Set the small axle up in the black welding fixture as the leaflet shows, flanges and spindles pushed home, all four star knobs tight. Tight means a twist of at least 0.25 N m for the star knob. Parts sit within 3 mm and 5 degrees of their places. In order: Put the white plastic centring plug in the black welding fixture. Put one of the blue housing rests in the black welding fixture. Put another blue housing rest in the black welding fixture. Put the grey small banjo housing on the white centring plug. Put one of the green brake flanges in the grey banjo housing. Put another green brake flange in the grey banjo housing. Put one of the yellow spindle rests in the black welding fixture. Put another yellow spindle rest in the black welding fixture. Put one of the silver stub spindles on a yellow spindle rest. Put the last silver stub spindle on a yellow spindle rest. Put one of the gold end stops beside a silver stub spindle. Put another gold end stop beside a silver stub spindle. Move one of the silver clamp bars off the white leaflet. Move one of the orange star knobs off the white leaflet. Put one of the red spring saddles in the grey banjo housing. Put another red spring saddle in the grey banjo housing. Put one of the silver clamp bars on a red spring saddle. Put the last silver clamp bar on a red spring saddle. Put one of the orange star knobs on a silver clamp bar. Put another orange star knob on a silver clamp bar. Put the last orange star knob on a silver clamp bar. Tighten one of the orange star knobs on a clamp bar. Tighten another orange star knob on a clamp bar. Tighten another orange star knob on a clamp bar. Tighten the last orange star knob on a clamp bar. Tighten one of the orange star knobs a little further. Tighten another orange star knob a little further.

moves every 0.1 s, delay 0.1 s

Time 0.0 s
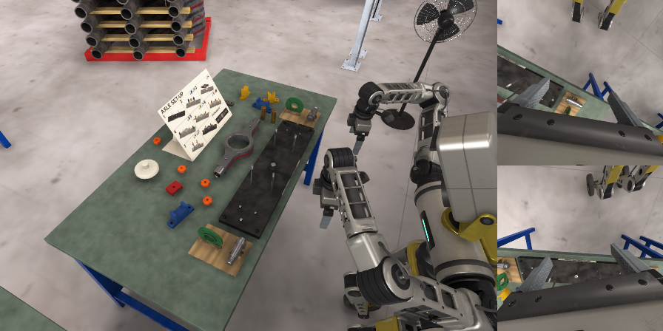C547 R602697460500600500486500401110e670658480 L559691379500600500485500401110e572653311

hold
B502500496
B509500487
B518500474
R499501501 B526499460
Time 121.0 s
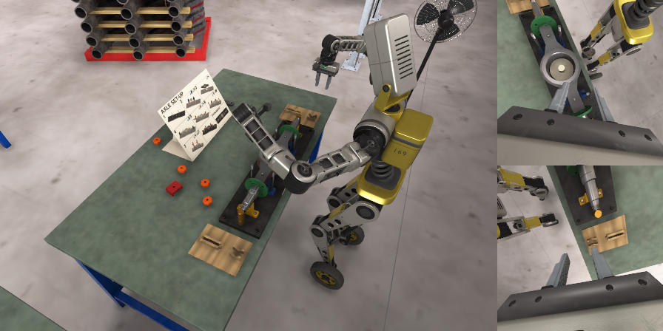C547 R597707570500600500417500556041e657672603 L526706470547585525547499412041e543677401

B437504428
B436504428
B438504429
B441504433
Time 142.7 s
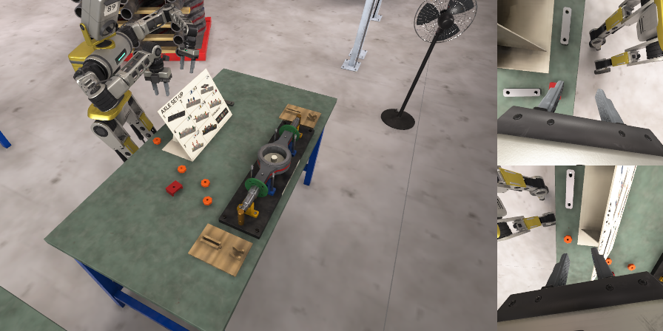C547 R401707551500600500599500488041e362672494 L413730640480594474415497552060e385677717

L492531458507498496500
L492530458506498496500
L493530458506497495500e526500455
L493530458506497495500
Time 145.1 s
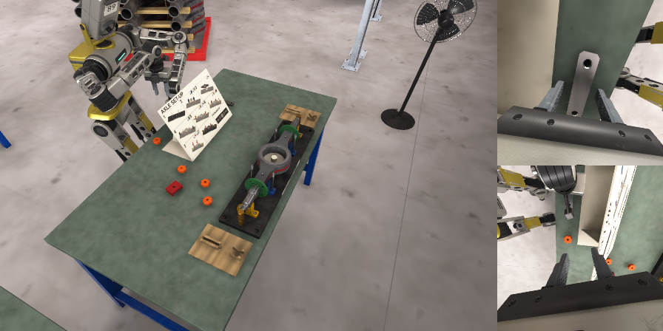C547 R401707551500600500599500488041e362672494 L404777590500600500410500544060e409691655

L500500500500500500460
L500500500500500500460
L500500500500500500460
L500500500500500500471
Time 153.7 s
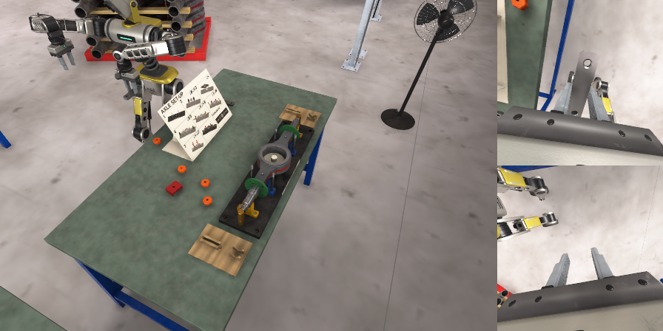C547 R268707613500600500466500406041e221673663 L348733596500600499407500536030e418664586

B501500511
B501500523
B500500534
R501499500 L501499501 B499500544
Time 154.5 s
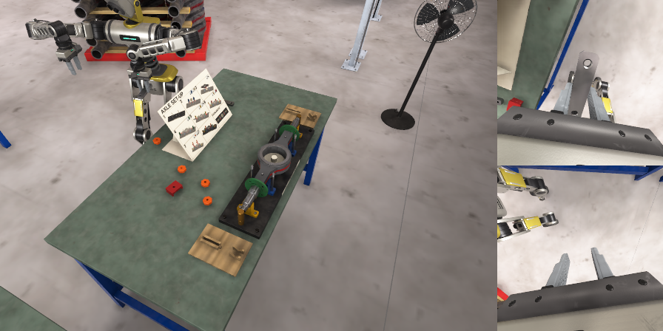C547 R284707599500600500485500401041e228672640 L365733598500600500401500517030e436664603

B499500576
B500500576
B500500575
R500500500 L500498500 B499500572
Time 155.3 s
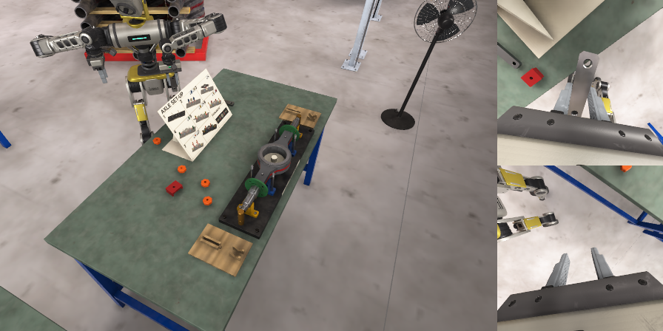C547 R326707582499600500529500404041e258672595 L400733616500600499404500472030e462664650

L499499500 B500500534
R499500500 B500500522
B500500510
R498500500 L499499499501501500500
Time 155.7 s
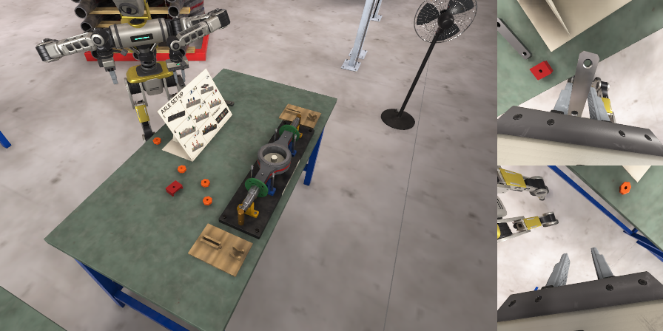C547 R337707580499600500539500408041e269672586 L407733622500600499407500462030e465664663

hold
hold
hold
L507493503
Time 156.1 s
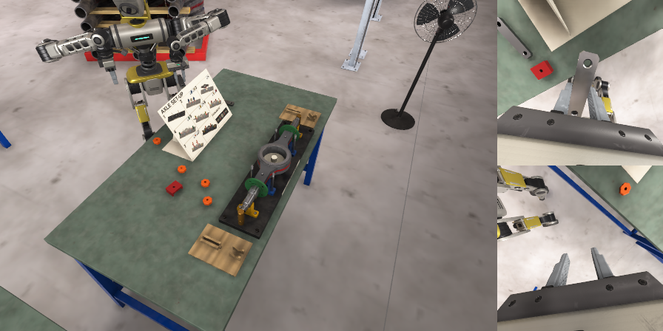C547 R337707580500600500539500408041e268673586 L407733622500600500407500463030e465664663

L515488507
L528491512
L540497516
L546502519
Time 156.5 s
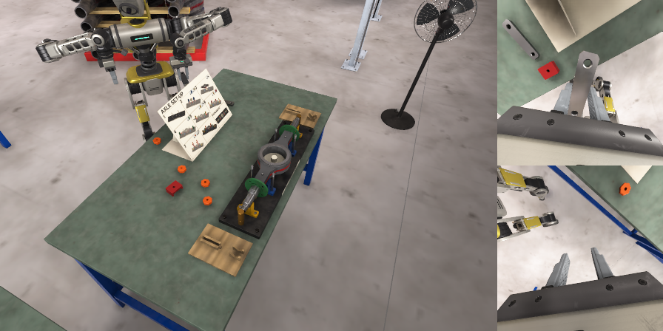C547 R337707580500600500539500408041e268673586 L414730625500600500407500463030e469665671

L546505519500501500500
L546506518
L546506518
L548506515
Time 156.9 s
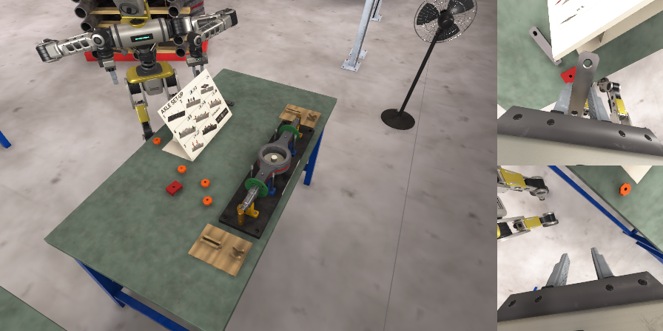C547 R337707580500600500539500408041e268673586 L435733633499600500407499463030e475675693

L549507511
L549507505501501499500
L549507498
L549507491
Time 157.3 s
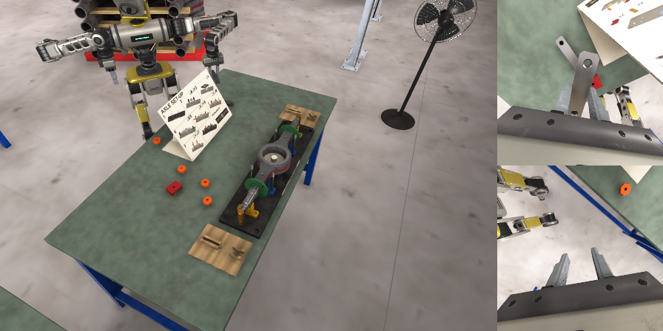C547 R337707580500600500539500408041e268673586 L456736638499600500407500464030e475683708

L548507486e501495491
L546506479e502489481
L543505474
L541505469500501499500
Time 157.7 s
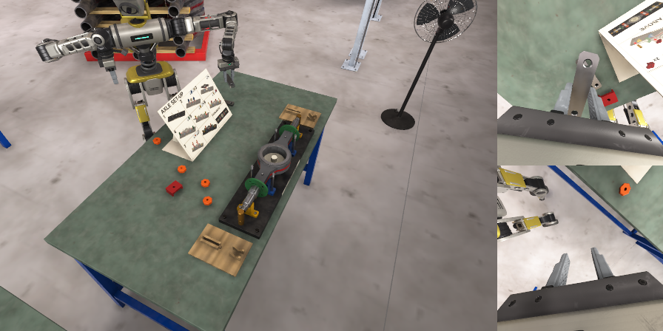C547 R337707580500600500539500408041e268672586 L477740633499600501407500464030e475682705

L539506467
L538506465
L536507465
L533515467499501499500
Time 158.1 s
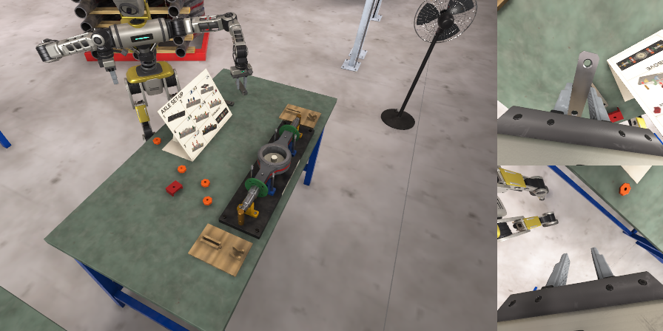C547 R337707580500600500539500408041e268673586 L494743620499600502406500465030e475679688

L530525471
L523535477
L515542483
L509546489
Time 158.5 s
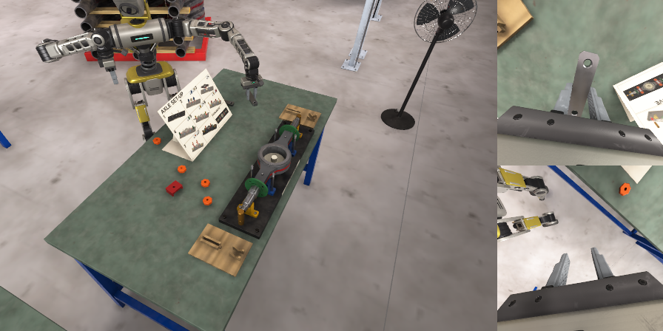C547 R337707580500600500539500408041e268673586 L507754608499600501406500466030e472684669

L505545493
L501537496500501500500
L499526498
L500513499
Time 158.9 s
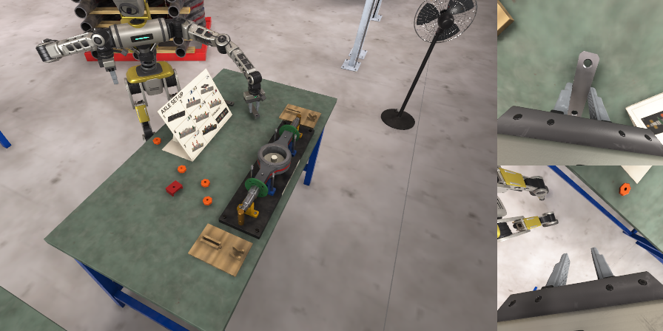C547 R337707580500600500539500408041e268673586 L510773606499600501406500466030e467697658

L500504499499500499517
L499501499500500500500
hold
hold
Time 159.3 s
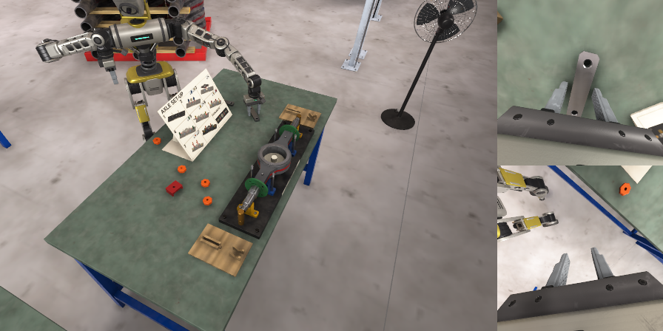C547 R337707580500600500539500408041e268673586 L510777605500600501406500466047e465700657

hold
hold
L500489500
L500476500
L499462500499502500500
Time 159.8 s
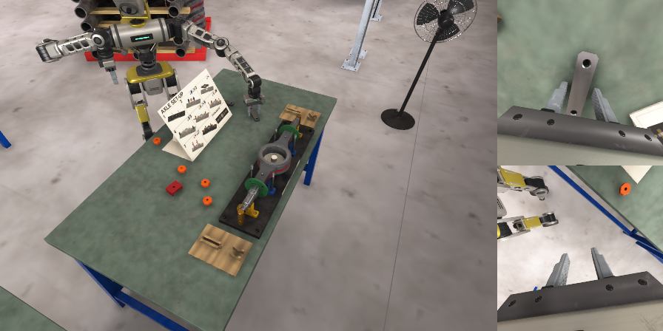C547 R337707580500600500539500408041e268673586 L510775605499600501406500466047e466699657

L498454500498504500524
L496449500498505501500e508469515
L494448500499505501500
L492449499499505501500
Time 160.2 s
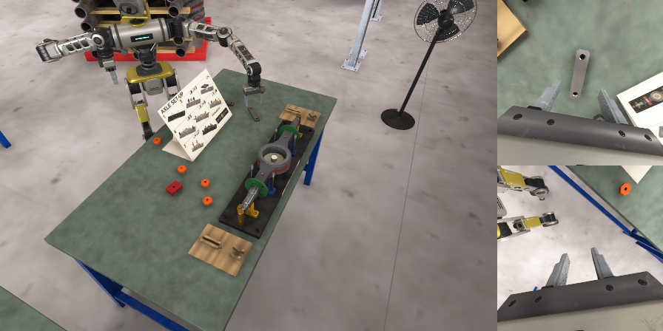C547 R337707580500600500539500408041e268672586 L509753605499600498404499472071e471683666

L489450499498505501500
L483452499498504501500
L477455500499504501500
L467462498499505501500
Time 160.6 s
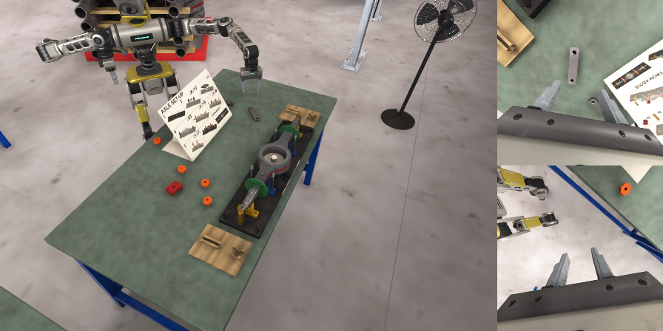C547 R337707580500600500539500408041e268672586 L503731605498600496402497479071e472674672

L460469498498505501500
L455475497498505501500e500487512
L453479496499505501500e498488507
L452481493499504501500e497490501
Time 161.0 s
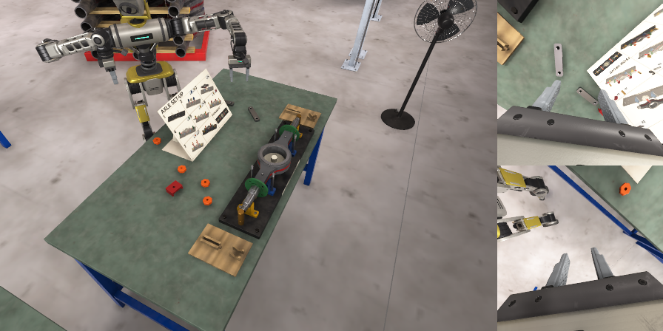C547 R337707580500600500539500408041e268672586 L487719604497600493401496486071e472670677

L452482490498504501500e496490496
L452484486498505501500e494489490
L452485483498505501500e492488484
L454486480498505501500
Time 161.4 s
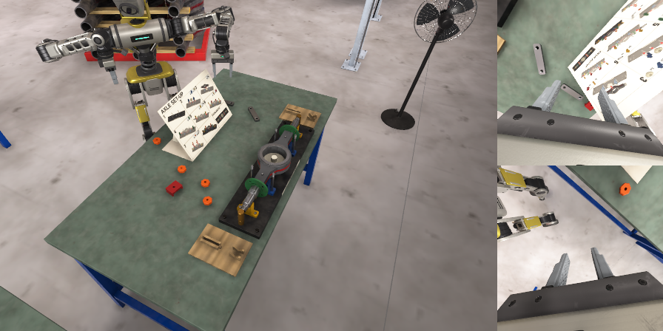C547 R337707580500600500539500408041e269673586 L466711599496600491400495493071e470665676

L455487477498505501500
L456488474498505501500
L456489473498504501500
L457490472498504500500
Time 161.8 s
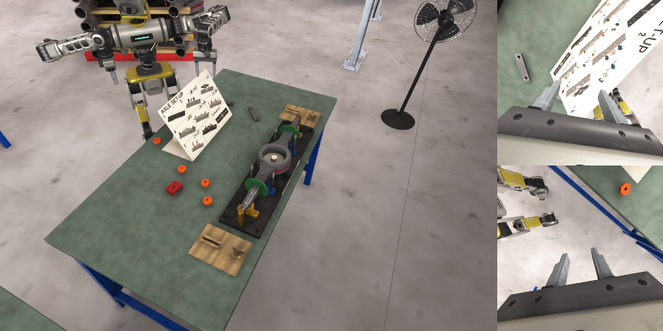C547 R337707580500600500539500408041e268672586 L446705589495599489400495501071e465660665

L458490471498505500500e475489469
L458490470498505501500e472490470
L458489470497505500500
L458490470497505500500
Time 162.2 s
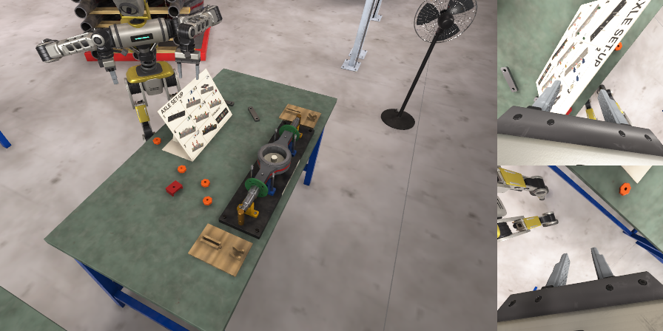C547 R337707580499600500539500408041e268673586 L427701576493599487400494507071e454656651

L458490470498505500500
L458491471498504500500
L458491471497504500500
L458492471497505500500
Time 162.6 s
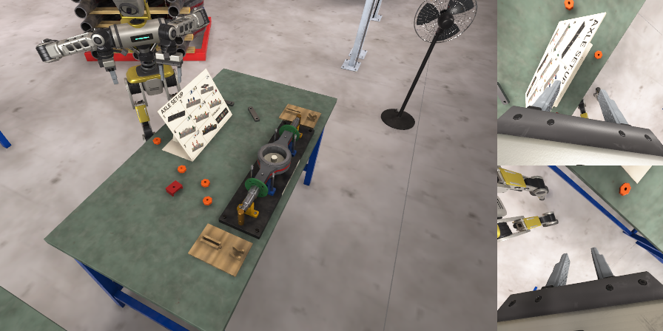C547 R337707580500600500539500408041e269673586 L408696563492598484401495515071e438655638

L459497471497505500500
L465514475497504500500
L473532480497504500500
L482543485498505500500
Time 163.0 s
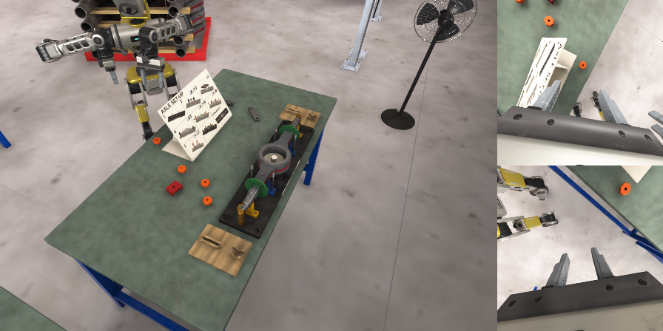C547 R337707580500600500539500408041e269673586 L391697551491598481403495522071e419658628

L487548489498505500500
L491551493497504500500
L493551495497504500500
L495551496497505500500
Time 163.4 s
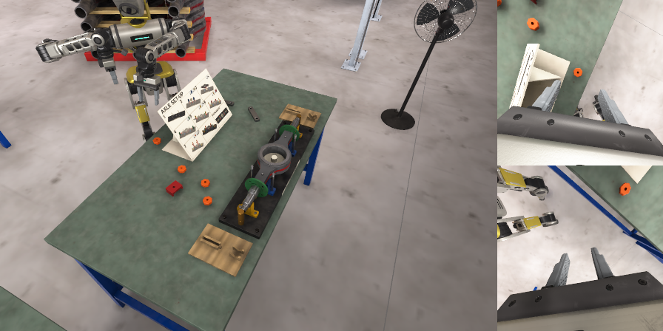C547 R337707580500600500539500408041e269673586 L384717545490597479404496529071e418668624

L496551497497505500500
L498551498498504500500e502522496
L498551498498504499500
L498551498497504499500
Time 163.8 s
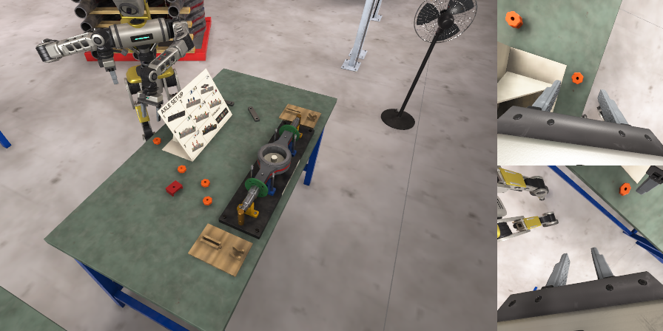C547 R337707580500600500539500408041e268672586 L383740544489596476407498536071e420678622

L499549499497504500500
L500540499498504500500
L500528500499503500500
L500514500
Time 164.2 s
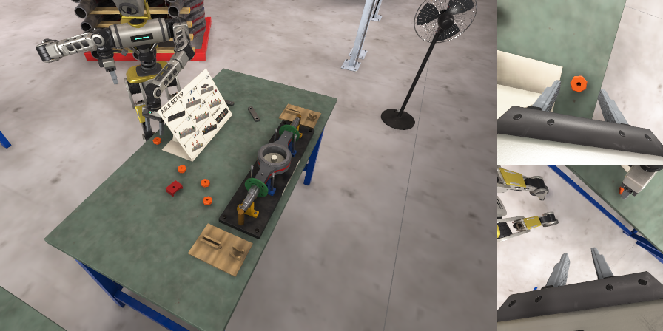C547 R337707580500600500539500408041e268672586 L382761543488596473409500541071e419690621

hold
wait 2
L500500500
L500501500
L499507500500498500500
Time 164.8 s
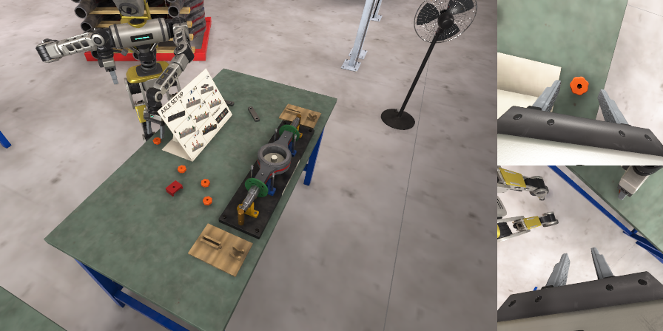C547 R337707580500600500539500408041e268672586 L382765543487596473410500543071e418692621

L499513500500495500500
L499518499500495500500
L500520498500496500500
L500518500
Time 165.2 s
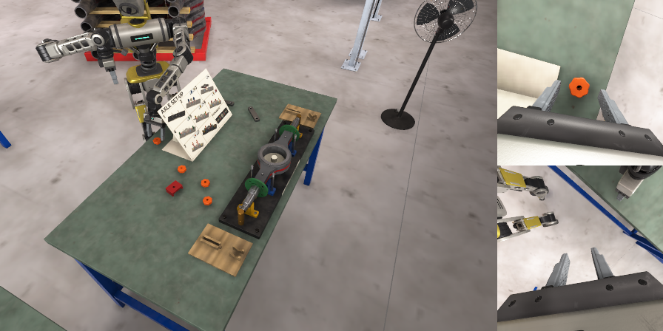C547 R337707580500600500539500408041e268672586 L382770543489596473407500538071e416695621

L500512500
hold
L500502500
L500501500500499500460
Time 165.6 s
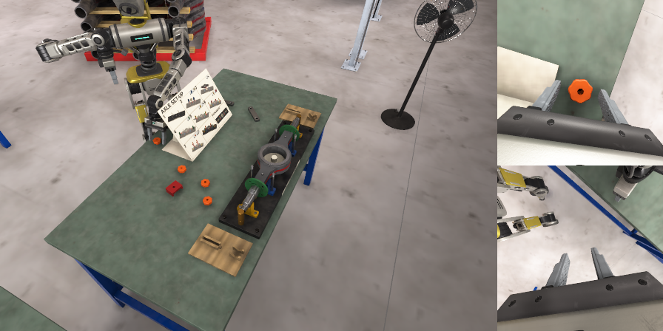C547 R337707580500600500539500408041e268672586 L382775543489596473407500536071e414699621

L500500500500499500460
L500499500500500500460
L500500500500500500461
L500500500
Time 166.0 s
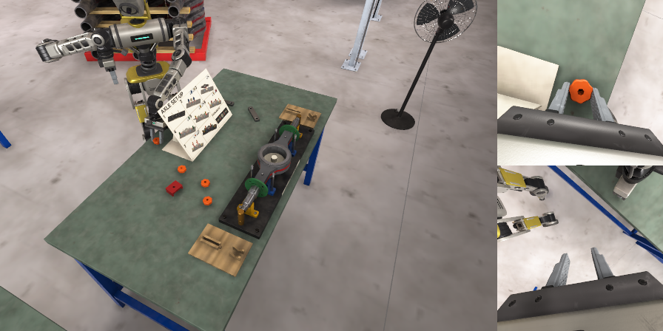C547 R337707580500600500539500408041e268672586 L382775543489596473406500535039e414699621

hold
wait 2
L500490500
L501478501
L504466506500497500500
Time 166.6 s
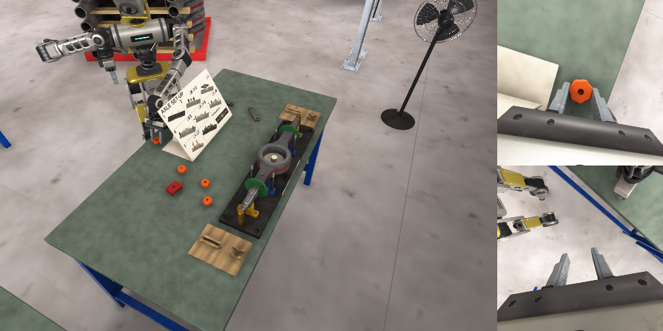C547 R337707580500600500539500408041e268672586 L382774543489596472406500535039e415698621

L507459515501494500500
L513462527502493500500
L518471537502493500500e537461516
L521481543502493500500
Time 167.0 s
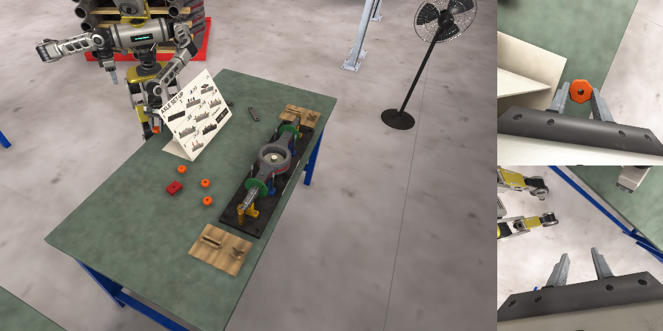C547 R337707580500600500539500408041e268672586 L385758550492596472404500529039e426683623

L522488547502492500500
L523490548502492500500
L523491547502493500500
L523491547502493500500
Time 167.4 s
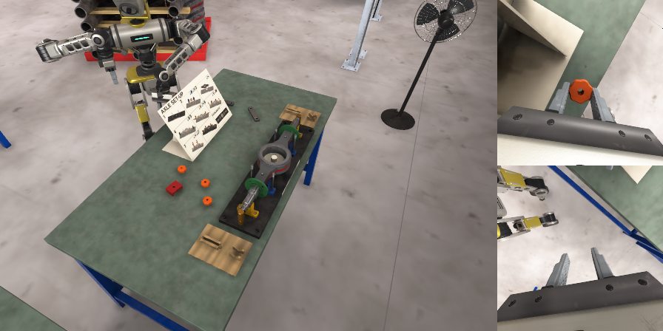C547 R337707580500600500539500408041e268673586 L394751569495596473402499517039e442670634

L523491548502492500500
L524491548501492499500e524482533
L523491548501492499500e523484535
L523491547502492500500e525492538
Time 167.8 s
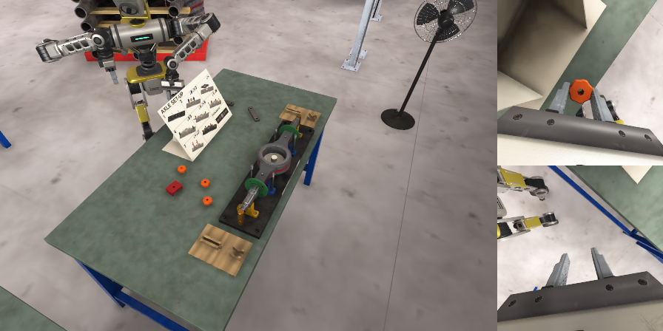C547 R337707580500600500539500408041e268673586 L404747590498596474400500506039e454662648

L523491547502493500500e529505542
L524491547501493500500
L525491546501492500500e526513551
L530490542501492499500e524520556
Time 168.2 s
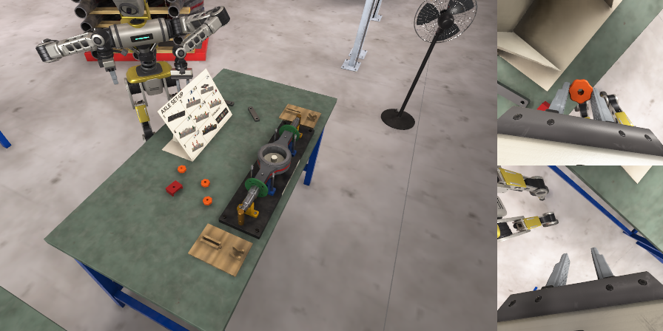C547 R337707580500600500539500408041e268673586 L414742611501597475400499495039e466662667

L536489537501492499500e521527563
L541489531501492499500e514532563
L545489525501493499500
L547489520501493500500
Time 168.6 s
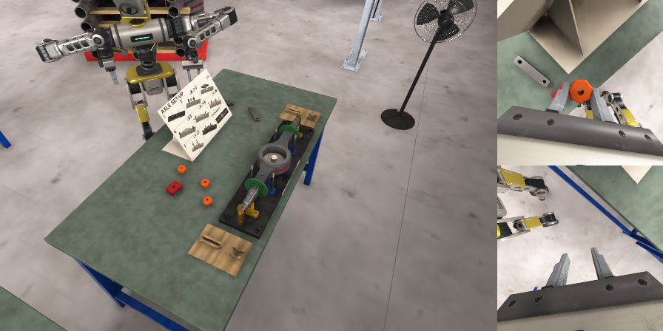C547 R337707580500600500539500408041e268673586 L429737627504597475401500483039e474673694

L549489515501492500500
L551489506501492499500
L553489497501492499500
L553490492501492499500
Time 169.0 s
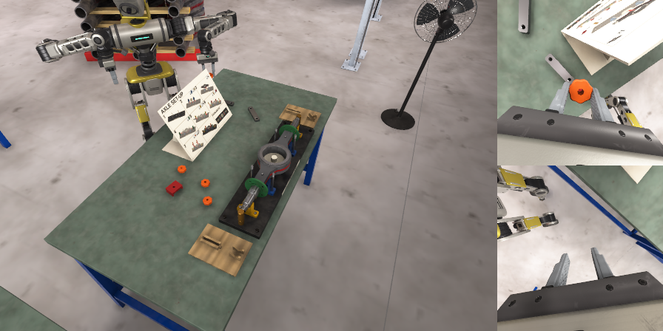C547 R337707580500600500539500408041e268673586 L450732634507597476404500472039e473685713

L552491490500492499500
L552491489500492499500
L552490488500493499500
L552490488500493499500
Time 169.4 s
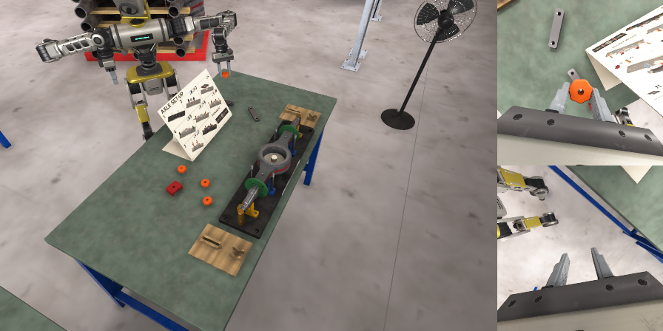C547 R337707580500600500539500408041e268673586 L472728630510597478408500461039e473685713

L553490489500492499500e502488486
L552490489499492499500e502485482
L552490488499492498500e501483481
L552490488499493498500e501484476
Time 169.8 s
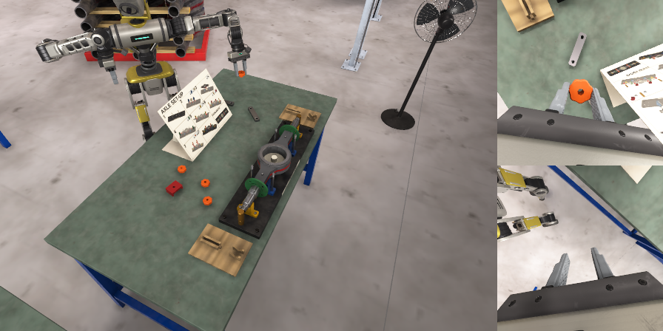C547 R337707580500600500539500408041e268673586 L495724625512597479413500451039e474680707

L552491488499493499500e501487471
L549503489500492499500e500492469
L545517490500492498500e499497470
L535532492499492498500
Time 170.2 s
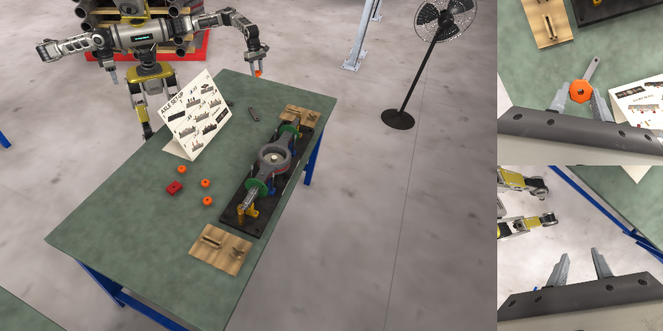C547 R337707580500600500539500408041e268672586 L517722620515597480419501441039e475674695

L525543495499492499500
L517550497499493499500
L512552498499493499500
L508553499499493498500
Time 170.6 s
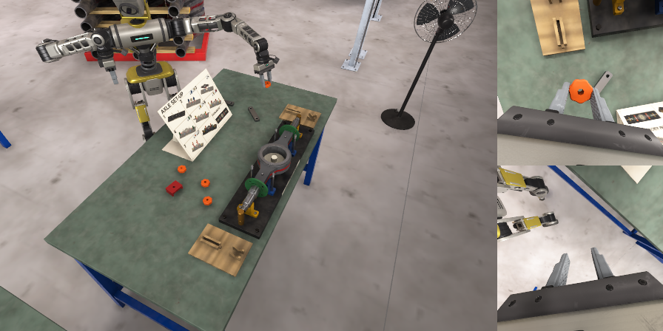C547 R337707580500600500539500408041e268673586 L529739618519596481426501432039e475678686

L505553499499492499500
L503553499498492499500
L502550500499493499500
L501540500499496499500
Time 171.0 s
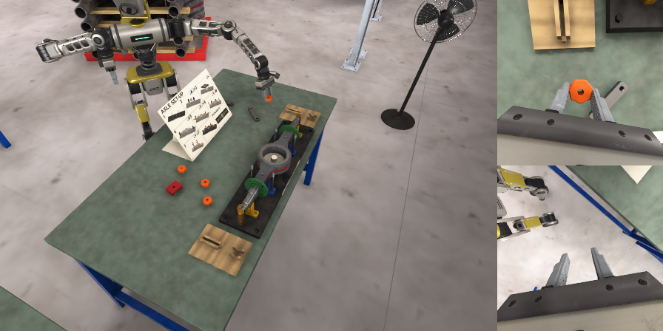C547 R337707580500600500539500408041e268673586 L531762617522596482435501424039e475687680

L500529500
L500515501
L500504501500500500518
hold
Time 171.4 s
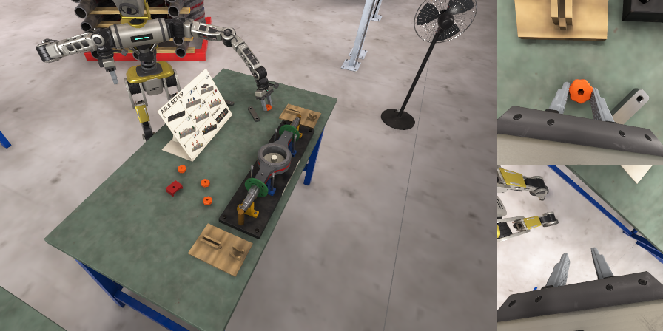C547 R337707580500600500539500408041e268673586 L532775618524595482438500422039e474694676

hold
hold
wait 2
R500500500500502500500 L500490500
R500500500500503500500e499494502 L498479499501503500500
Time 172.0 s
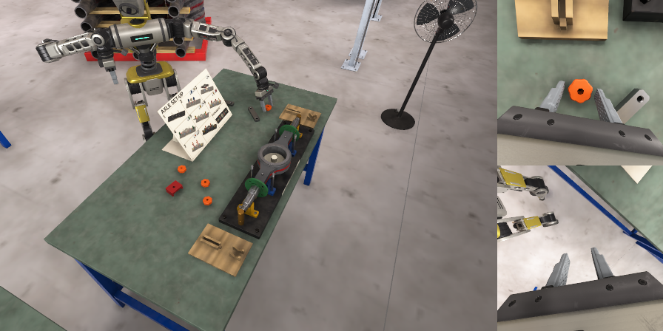C547 R337707580500600500539500408041e269673586 L532775618524595482438500422057e474694676

R500500500500504500500e498492503 L487469499505516499500
R500500500500505500500e498495502 L475464499509529498500
R499500500500507500500e499495502 L467463498511535497500
R500500500500509500500 L463466497511538497500
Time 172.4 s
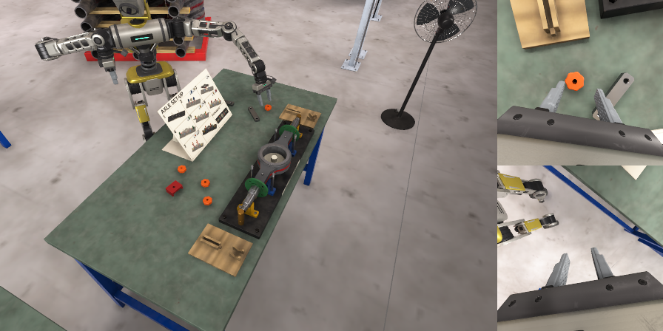C547 R337707580499600500533500406041e268670586 L526763617521596483422506438057e475686682

R500500500500510500500 L461468497511538498500
R500500500500511500500 L461468497510538499500
R500500500500512500500 L460467497509538500500
R500500500500513500500 L460467497509539500500
